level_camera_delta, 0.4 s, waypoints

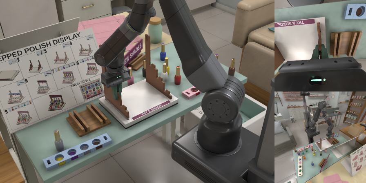R -110 818 1113, 0 100 0, -82 0 -57, 8. Base. Camera 921, -2 58 81, 100 3 0

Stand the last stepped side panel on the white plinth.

R500510499500500499492 B500500500
